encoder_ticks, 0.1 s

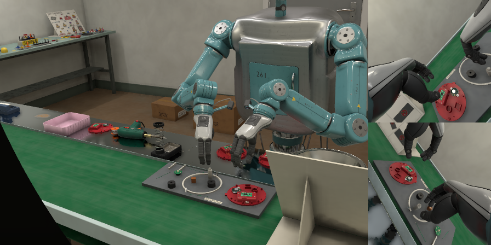R joints 50 16 -49 104 25 -82 28, 531 -32 78, 0 0 -100, 89 46 0, 23, tips 15 28 124, 24 66 125, 7 66 125. L joints 41 18 -36 115 4 -90 38, 556 120 120, 18 0 -98, -98 4 -18, 38, tips 15 -21 124, 24 -73 125, 6 -73 125. Torso joints 229. Base. Camera 1399 627 624, -71 -61 -36, -63 77 -6
2618,2235,1489,3231,2328,1113,2366,23,15,28,124,24,66,125,7,66,125,2513,2249,1637,3362,2095,1024,2481,38,15,-21,124,24,-73,125,6,-73,125,229,0,0,2048

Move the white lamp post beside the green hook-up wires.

2616,2228,1484,3220,2321,1121,2366,23,15,28,124,24,65,125,6,66,125,2513,2249,1637,3362,2096,1024,2481,38,15,-20,124,24,-73,125,6,-74,125,229,0,0,2048
